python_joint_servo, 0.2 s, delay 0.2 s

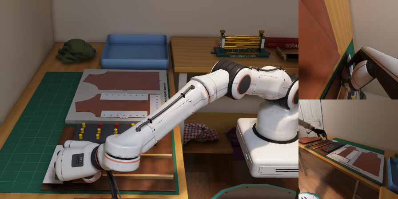R joints -42 61 44 -85 91 15, 743 336 37, 2 -70 -72, 100 2 1, 31, tips 21 30 177, 22 103 178, 9 61 105, -14 57 94, -30 56 84. Torso joints 347. Base. Camera 547 1293 785, -1 -89 -46, -100 0 1
arm.servo_j([-0.739, 1.065, 0.774, -1.476, 1.586, 0.263])
arm.gripper.move(0.031)
arm.move_thumb(0.021, 0.030, 0.177)
arm.move_index(0.022, 0.103, 0.178)
arm.move_middle(0.009, 0.061, 0.105)
arm.move_ring(-0.014, 0.057, 0.094)
arm.move_little(-0.030, 0.056, 0.084)
torso.move(0.347)
base.move(0.000, 0.000, 0.000)

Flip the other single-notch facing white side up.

arm.servo_j([-0.739, 1.072, 0.785, -1.474, 1.573, 0.284])
arm.move_thumb(0.022, 0.030, 0.177)
arm.move_index(0.021, 0.103, 0.178)
arm.move_middle(0.008, 0.062, 0.105)
